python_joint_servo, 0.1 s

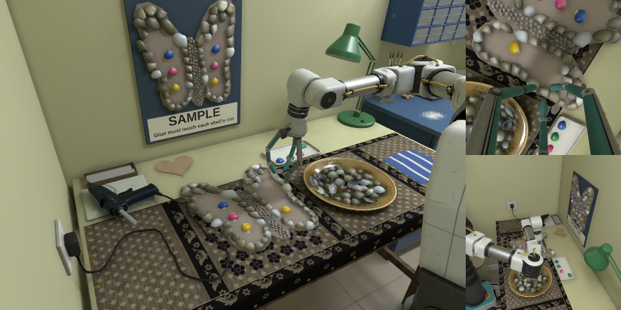R joints 83 53 -86 127 76 -84 90, 525 -152 64, 10 8 -99, 96 -26 7, 33, tips 0 -23 200, 20 11 199, -20 12 200. Torso joints 274. Base. Camera 2 546 645, 63 -58 -52, -68 -74 0
arm.servo_j([1.455, 0.917, -1.506, 2.221, 1.322, -1.463, 1.565])
arm.gripper.move(0.033)
arm.move_thumb(0.000, -0.023, 0.200)
arm.move_index(0.020, 0.011, 0.199)
arm.move_middle(-0.020, 0.012, 0.200)
torso.move(0.274)
base.move(0.000, 0.000, 0.000)

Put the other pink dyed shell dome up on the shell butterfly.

arm.servo_j([1.489, 0.915, -1.502, 2.023, 1.401, -1.492, 1.245])
arm.gripper.move(0.034)
